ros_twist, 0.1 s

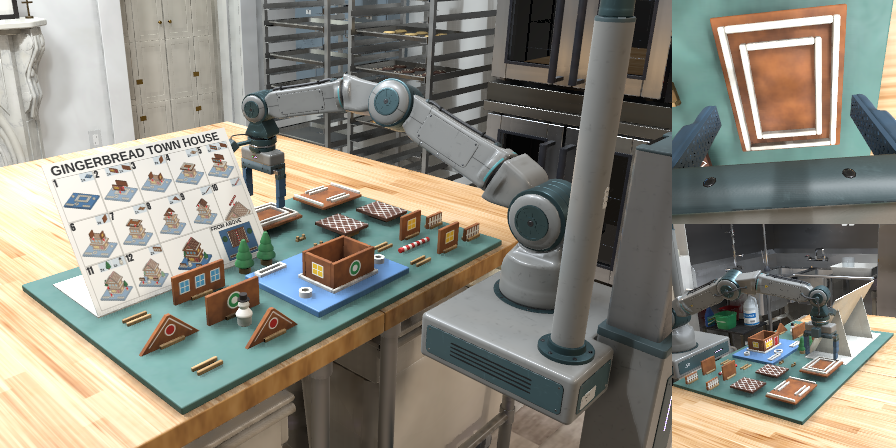R 748 109 993, 0 0 -100, 100 1 0, 110. Base. Camera -483 1089 1547, 66 -66 -37, -71 -71 0

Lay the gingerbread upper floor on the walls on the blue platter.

twist: {linear: {x: 0.001, y: 0.001, z: -0.023}, angular: {x: 0.00, y: 0.03, z: 0.00}}
gripper: {position: 0.110}
cmd_vel: {linear: {x: 0.000, y: 0.000}, angular: {z: 0.00}}
